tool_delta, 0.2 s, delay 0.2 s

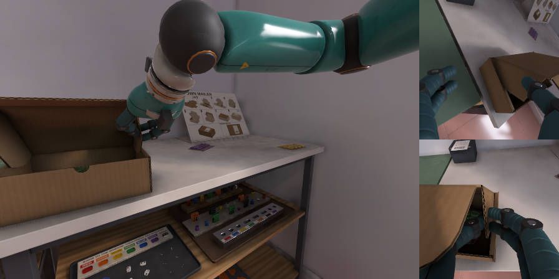R -144 50 368, -53 53 66, 79 3 61, 0, tips 0 -10 145, 12 5 145, -12 5 146. L -414 28 256, 24 59 77, 90 -43 5, 92, tips 0 56 146, 12 -53 147, -12 -54 147. Base. Camera 954, 0 18 98, 100 0 0

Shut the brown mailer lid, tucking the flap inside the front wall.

R499501501500500500500t500519490i500487494m500483492 L515494517480492500499t500500500i500500500m500500500 B500500500
